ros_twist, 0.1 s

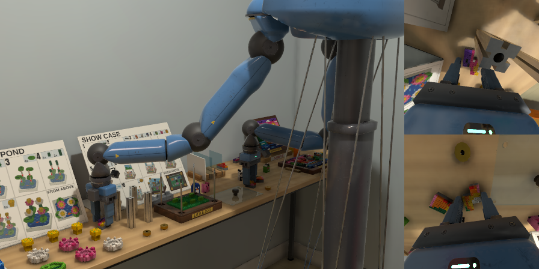R 337 -23 27, 0 0 -100, -18 98 0, 44. L 406 646 25, 0 0 -100, -97 -25 0, 48. Base. Camera -807 1337 603, 71 -67 -21, -69 -73 0

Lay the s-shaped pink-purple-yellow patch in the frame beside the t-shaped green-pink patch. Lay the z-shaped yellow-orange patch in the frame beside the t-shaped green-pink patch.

right_twist: {linear: {x: 0.000, y: 0.000, z: 0.000}, angular: {x: 0.00, y: 0.00, z: 0.00}}
right_gripper: {position: 0.031}
left_twist: {linear: {x: 0.001, y: 0.001, z: 0.004}, angular: {x: 0.00, y: 0.00, z: 0.00}}
left_gripper: {position: 0.031}
cmd_vel: {linear: {x: 0.000, y: 0.000}, angular: {z: 0.00}}
